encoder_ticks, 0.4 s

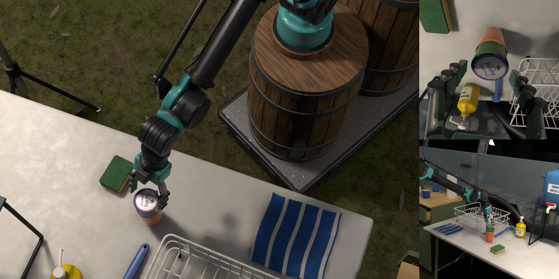R joints -12 29 119 0 70 0, 939 113 156, 33 7 -94, -21 98 0, 79. Camera 1165 700 1891, -24 -32 -92, -76 65 -3
1913,2375,3403,2048,2849,2047,79

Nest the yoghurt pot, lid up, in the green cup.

1914,2343,3353,2049,2850,2047,116
